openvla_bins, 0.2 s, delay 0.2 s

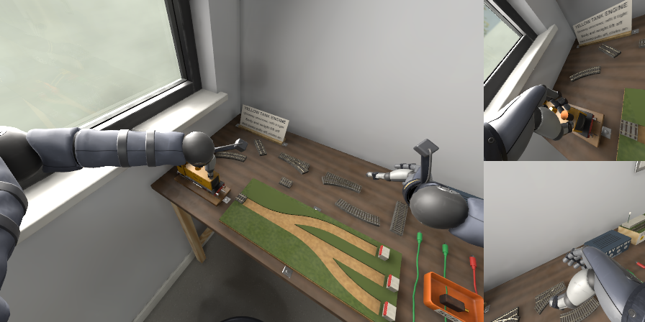R 399 30 555, -20 -8 98, 97 -19 18, 76, tips 15 1 125, 21 92 125, 4 93 126, -12 93 121, -27 94 107. L -104 34 651, 1 70 72, 22 70 -68, 22, tips 15 -28 125, 24 -65 125, 6 -65 125, -10 -40 66, -22 -39 60. Base. Camera 608, 0 -70 -72

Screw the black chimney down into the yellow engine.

128 128 128 128 128 128 203 128 128 128 128 128 128 128 128 128 128 128 128 128 128 128 128 128 128 128 70 68 57 128 128 128 128 128 128 128 128 128 128 128 128 128 128 128 128 128 128
